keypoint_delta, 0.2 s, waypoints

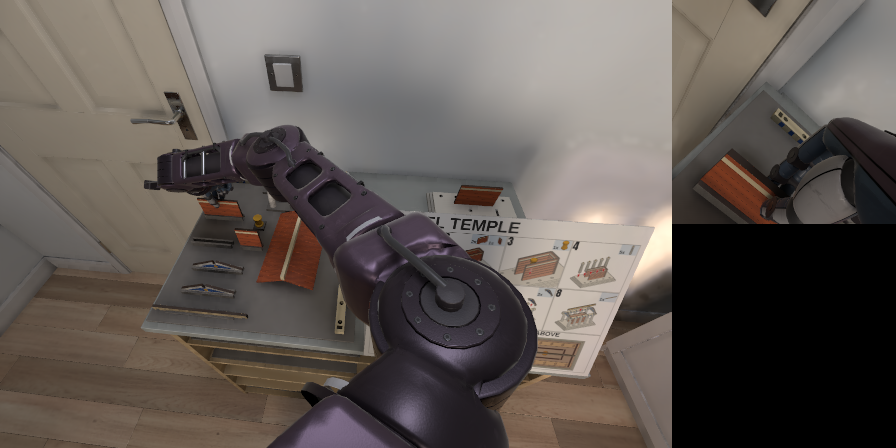R -303 539 525, 0 100 0, 11 0 99, 3, tips 12 29 105, 21 45 106, 6 45 106, -8 34 56, -18 33 50. Base. Head -56 50. Camera 612, 0 77 64, 100 0 0

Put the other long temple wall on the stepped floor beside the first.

R500500500500500504499500495t500505498i499498499m500499499r500500499l501500498 E501500
